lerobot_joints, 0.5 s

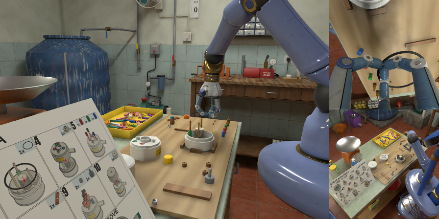R joints -31 37 -57 109 40 55 -23, 489 -86 91, 2 2 -100, 92 -38 2, 2, tips 0 -12 132, 6 4 132, -6 4 133. Torso joints 489. Base. Camera 18 804 371, 60 -76 -25, -78 -62 1
{"j1.pos": -31.0, "j2.pos": 37.4, "j3.pos": -56.7, "j4.pos": 109.0, "j5.pos": 40.4, "j6.pos": 54.6, "j7.pos": -22.6, "grip.pos": 1, "thumb_x.pos": 0.0, "thumb_y.pos": -12.0, "thumb_z.pos": 132.1, "index_x.pos": 6.2, "index_y.pos": 4.0, "index_z.pos": 132.3, "middle_x.pos": -6.5, "middle_y.pos": 3.8, "middle_z.pos": 132.7, "t1.pos": 489.1, "forward.pos": 0.0, "left.pos": 0.0, "turn_left.pos": 0.0}

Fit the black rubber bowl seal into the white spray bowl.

{"j1.pos": -47.7, "j2.pos": 22.1, "j3.pos": -60.1, "j4.pos": 119.4, "j5.pos": 27.6, "j6.pos": 50.9, "j7.pos": -28.0, "grip.pos": 0, "thumb_x.pos": 0.0, "thumb_y.pos": -8.8, "thumb_z.pos": 130.3, "index_x.pos": 1.9, "index_y.pos": 1.1, "index_z.pos": 128.8, "middle_x.pos": -1.6, "middle_y.pos": 0.7, "middle_z.pos": 129.0, "t1.pos": 488.9, "forward.pos": 0.1, "left.pos": 0.2, "turn_left.pos": 0.0}
